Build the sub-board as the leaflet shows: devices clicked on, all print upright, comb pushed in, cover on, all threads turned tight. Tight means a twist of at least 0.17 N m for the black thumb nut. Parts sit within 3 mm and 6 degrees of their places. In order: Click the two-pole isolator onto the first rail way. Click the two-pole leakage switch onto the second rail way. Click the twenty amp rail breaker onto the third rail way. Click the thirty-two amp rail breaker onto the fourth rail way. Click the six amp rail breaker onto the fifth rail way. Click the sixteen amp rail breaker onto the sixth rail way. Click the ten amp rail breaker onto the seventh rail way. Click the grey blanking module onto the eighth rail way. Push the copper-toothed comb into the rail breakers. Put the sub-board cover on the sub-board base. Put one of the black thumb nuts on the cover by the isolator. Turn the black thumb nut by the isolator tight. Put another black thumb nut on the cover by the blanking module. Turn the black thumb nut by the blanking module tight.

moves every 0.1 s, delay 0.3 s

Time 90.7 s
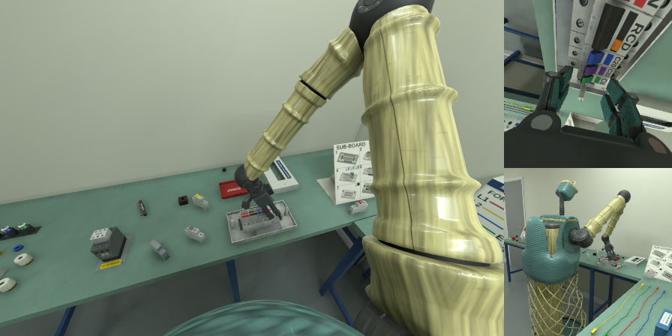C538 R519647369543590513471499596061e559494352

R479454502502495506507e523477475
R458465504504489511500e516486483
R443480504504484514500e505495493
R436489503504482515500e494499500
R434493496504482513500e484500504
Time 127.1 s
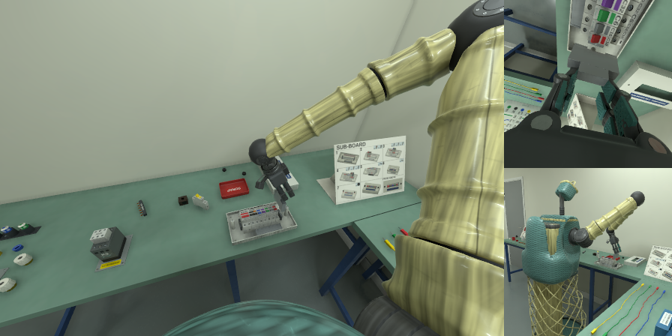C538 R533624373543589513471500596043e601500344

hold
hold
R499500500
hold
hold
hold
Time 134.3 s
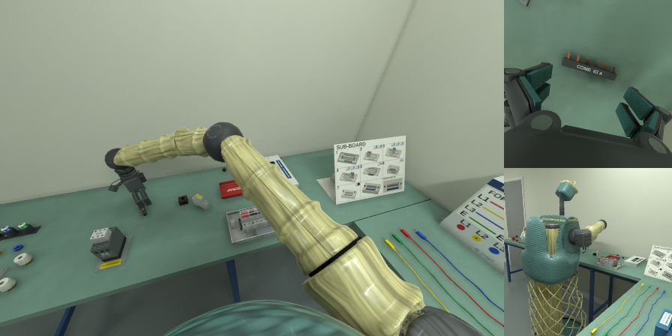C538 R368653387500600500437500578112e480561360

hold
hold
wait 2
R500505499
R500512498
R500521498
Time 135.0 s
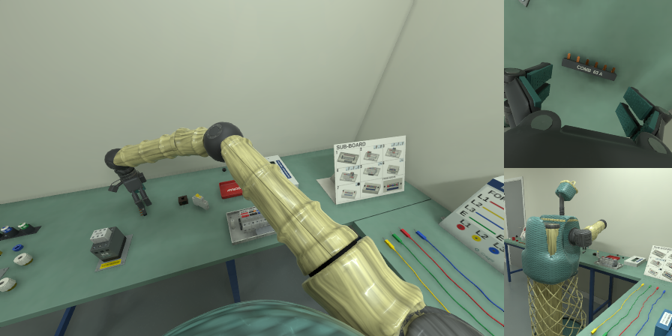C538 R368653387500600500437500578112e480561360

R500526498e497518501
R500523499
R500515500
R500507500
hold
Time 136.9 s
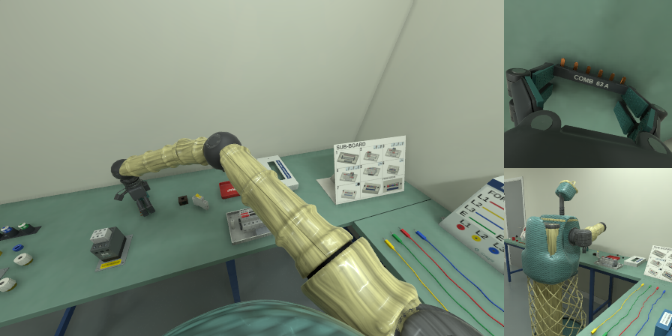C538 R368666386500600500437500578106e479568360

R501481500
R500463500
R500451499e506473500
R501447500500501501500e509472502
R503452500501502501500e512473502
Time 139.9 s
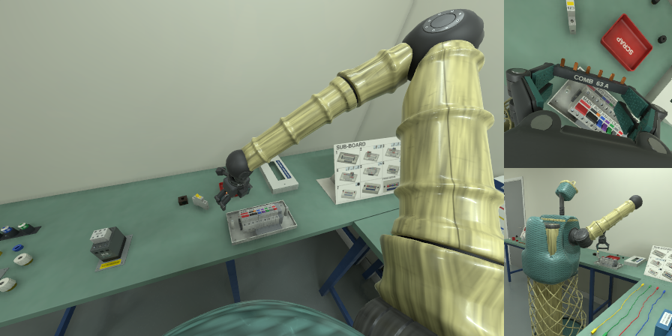C538 R483629366482595527576496565106e589505354

R553509467485517493500e539510483
R544519472488515493500e527514492
R533531479491511494500e512517504
R519540489495506496500e496518515
R507543496498502498500e485518522
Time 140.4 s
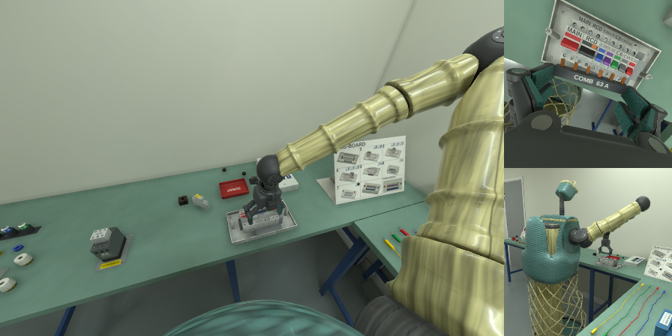C537 R512633349495600506593503536106e614509344

R501535499e484516520
R500523500e490512513
R500511500e496507507
hold
hold
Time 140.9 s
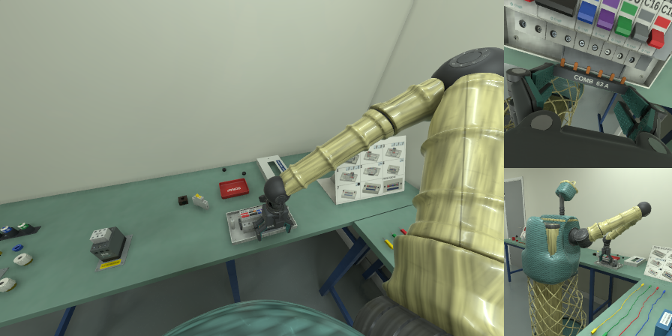C538 R520653344500600500596500528106e613519351

hold
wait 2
R499506504
R497512508501501501500
R497513510
R497510510
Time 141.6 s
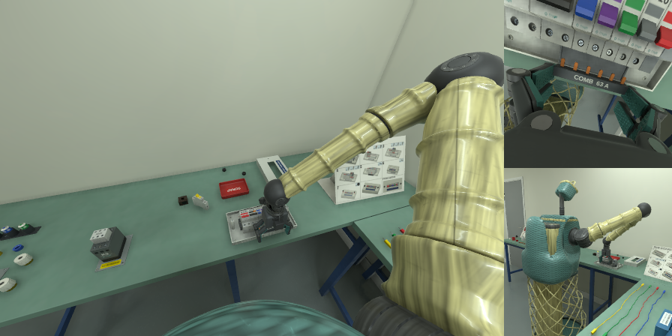C538 R519655345500600500596500529106e612521353

R497505510
R496501511
R498500506
hold
R500500501
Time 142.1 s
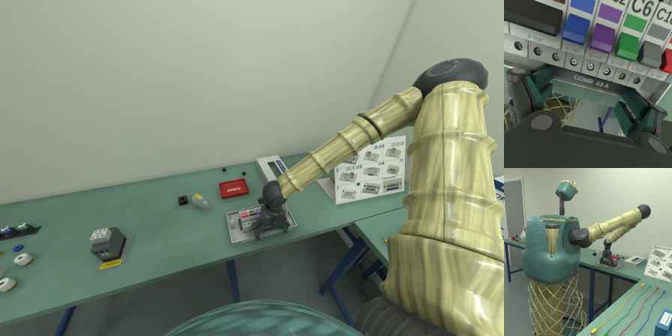C538 R518660350498600501596501528106e609524356

R500500500
hold
hold
R500500500500500500510
hold
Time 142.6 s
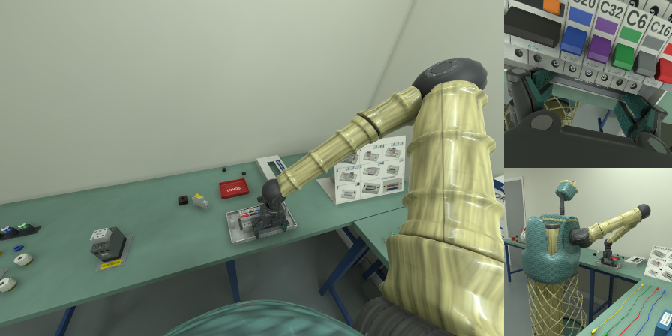C538 R518660351498600501596501528106e609523356

hold
hold
R499495500e503499498
R499486500e506495493
R499471500e511486485
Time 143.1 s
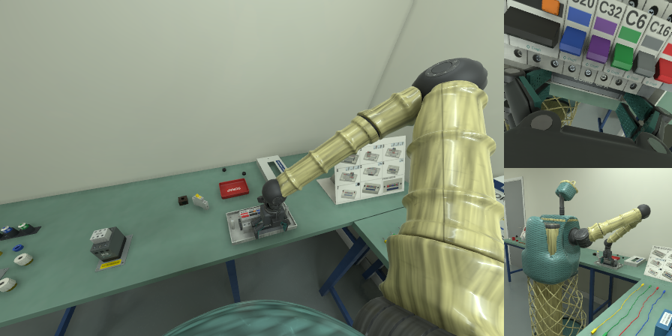C538 R518660351498600501596501528112e609523356

R499454500e518477475
R499442503501500500464e524474468
R500439508502500501500e526477466
R500448523506501502500e522483471
R500465544511501503500e515491481
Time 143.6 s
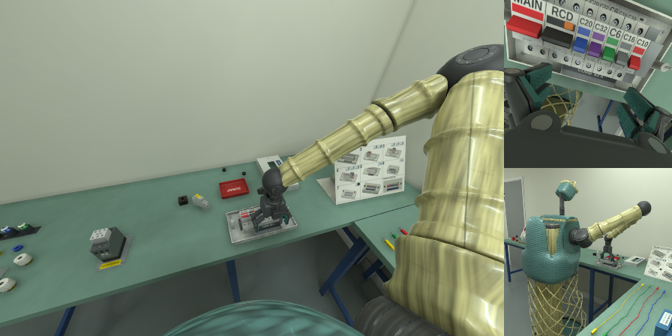C538 R518645351499600501596501528112e614517350

R502479558516500503500e511498489
R506488564518500503500e509502494
R509493565518500503500e508505497
R512496563515500501500e506508501
R511499559509500500500e501508505
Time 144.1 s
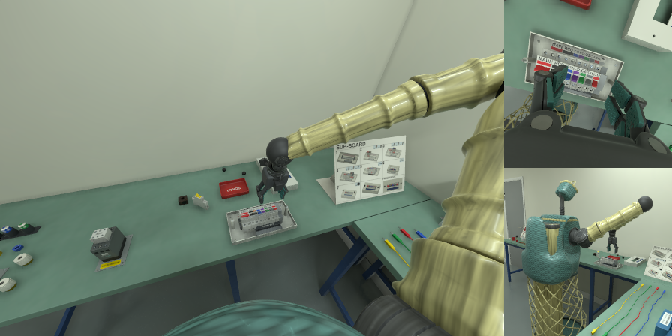C538 R518625368495598517596500528076e624510337

R509501555502500499500e494506510
R507503549496500498500e488505514
R505504543492500498500e484506517
R505505540489500497500e482509520
R505506538486500497500e479512524
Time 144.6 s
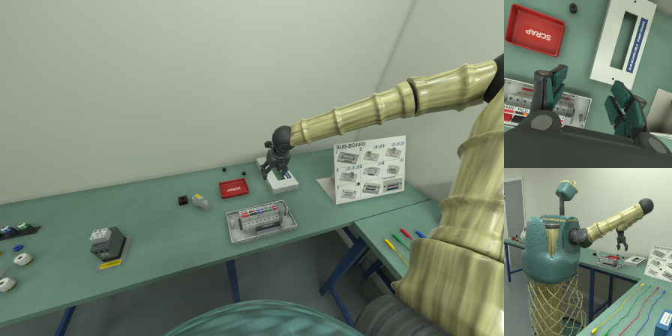C538 R523623404493594534596497528076e625514339

R504511534484500497500e478515525
R503518528485500498500e477519526
R502526520489500498500e480520523
R501533512494500499500e484519519
R501534505497500499500e490517514
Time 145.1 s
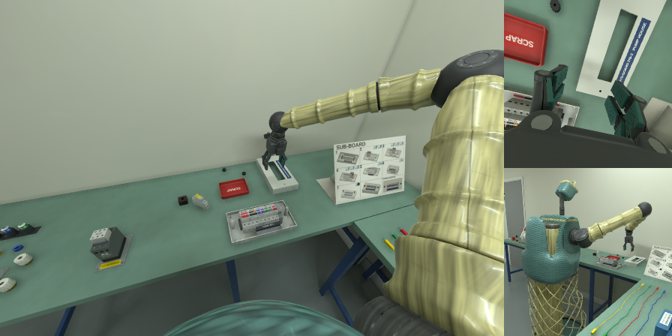C538 R526628425498600509596499529076e615519350

R501527501
R500516500
R499506499
hold
hold
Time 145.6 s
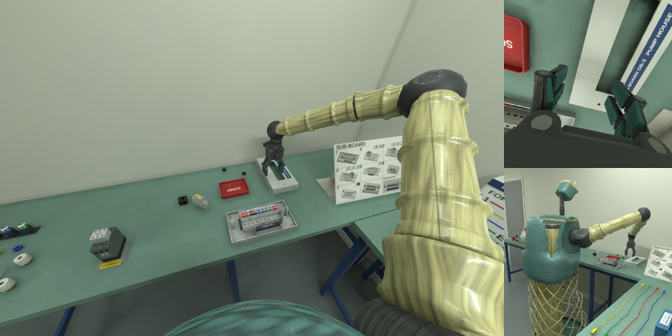C538 R526644429500600499596500529076e607529360

hold
hold
R500509501
R500518501500500500488
R499523501e496511507
R499521501e497511506
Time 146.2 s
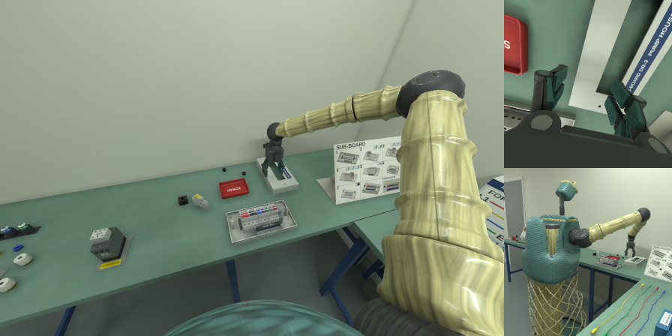C538 R526644429500600500596500529076e607530360

R500513500e499507503
hold
hold
R499499499501500500477
hold
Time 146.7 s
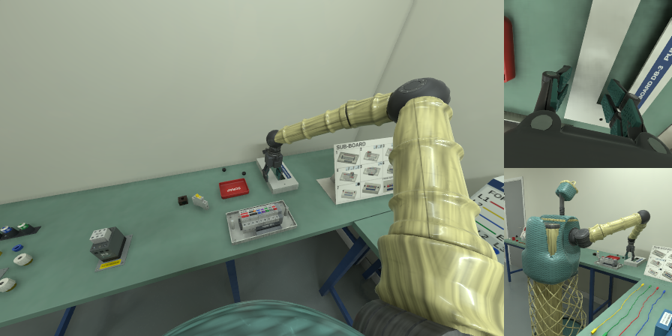C538 R526654430500600499596500529064e605534363

R500499500
hold
hold
hold
hold
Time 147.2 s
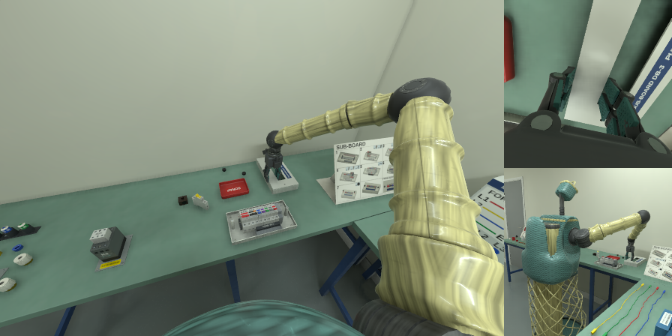C538 R526654430500600500596500529051e605534363

hold
R499498499
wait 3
R499490500
R499479500
R499462500e507484490
R498447498500501500500e509479486
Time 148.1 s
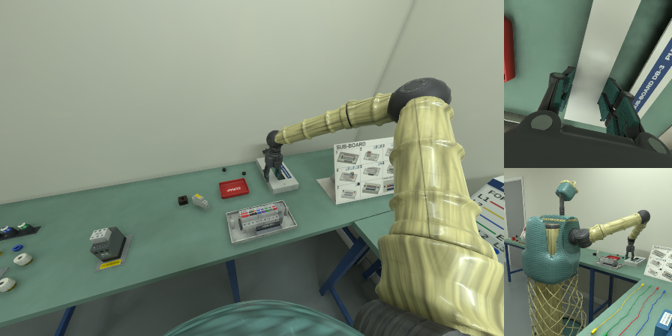C538 R526654430500600500596500529051e605534363

R494441491500507500500e508474483
R488446482500514500500e504471483
R479463468500524501500e499470484
R471480455499534502500e493470486
R468491449498539502500e488471488
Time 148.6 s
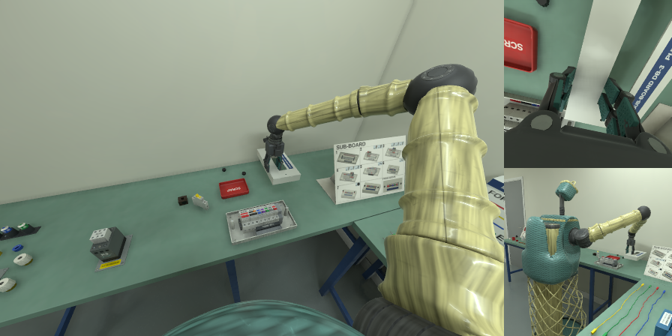C538 R525633429499600500597501524051e608525357

R467494449498540502500e483470489
R467498448497540501500e478470490
R467500447497540501500e473468489
R467502448496540502500e468467489
R467505449496539502500e461467489
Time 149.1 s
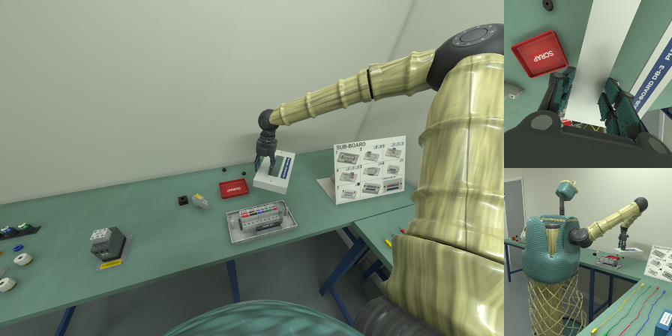C538 R511622406495600499592504462051e604509349

R471515454496535501500e456473494
R477524463497528500500e455482499
R487525479498516500500
R496521492
R500512498499501500500
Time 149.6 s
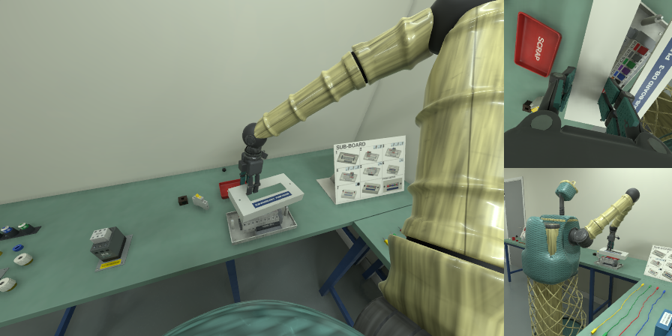C537 R495626379490599497542502409051e586492344

hold
hold
hold
hold
R500500500
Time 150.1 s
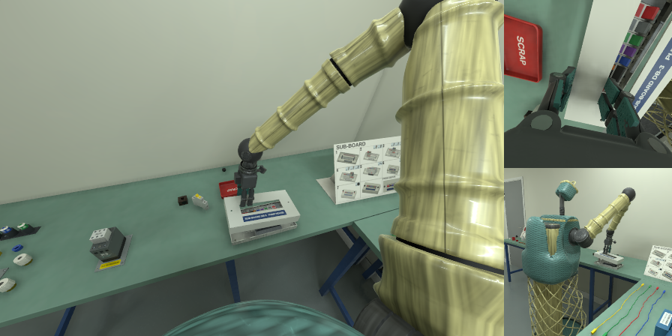C538 R491635373488599497528500404051e576490346

R500501500
R500500500
hold
R500499500500500499500
hold
